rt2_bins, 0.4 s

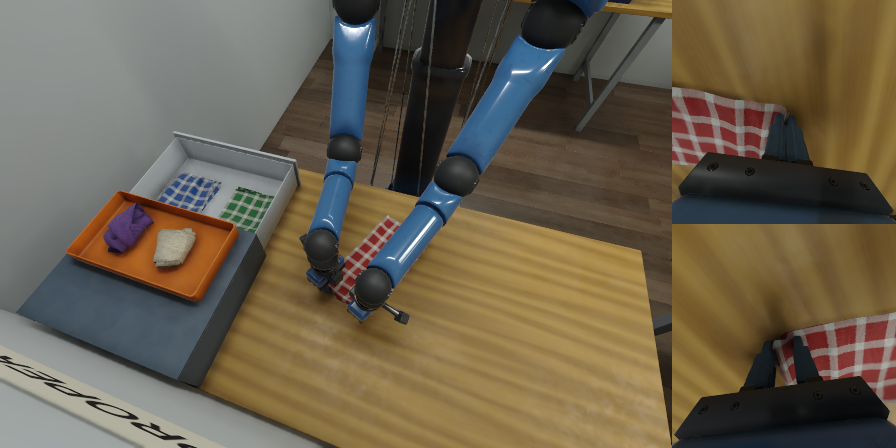R 594 -116 14, -1 2 -100, -93 37 2, 27. L 632 -2 14, -8 -9 -99, 93 -37 -4, 4. Base. Camera 909 60 885, -49 -22 -84, -35 94 -4

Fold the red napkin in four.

0 125 129 128 128 127 128 203 128 128 128 128 128 128 244 128 128 128
